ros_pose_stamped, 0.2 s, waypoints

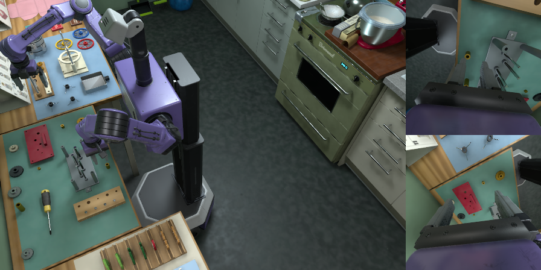R 470 -310 261, 0 0 -100, -97 26 0, 94. L 317 69 85, 0 1 -100, 100 -1 0, 34. Base. Camera 289 988 1309, -28 -54 -79, -90 44 1
right_pose: {position: {x: 0.4699, y: -0.3104, z: 0.2612}, orientation: {x: 0.608, y: -0.794, z: 0.001, w: 0.002}}
right_gripper: {position: 0.0940}
left_pose: {position: {x: 0.3167, y: 0.0687, z: 0.0853}, orientation: {x: -0.709, y: -0.705, z: -0.004, w: 0.003}}
left_gripper: {position: 0.0344}
base: {forward: 0.0000, left: 0.0000, turn_left: 0.000}

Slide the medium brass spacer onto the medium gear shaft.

right_pose: {position: {x: 0.4703, y: -0.3094, z: 0.2610}, orientation: {x: 0.608, y: -0.794, z: 0.001, w: 0.002}}
left_pose: {position: {x: 0.3011, y: 0.0655, z: 0.0485}, orientation: {x: -0.706, y: -0.708, z: -0.003, w: 0.000}}
base: {forward: -0.0001, left: 0.0000, turn_left: 0.000}
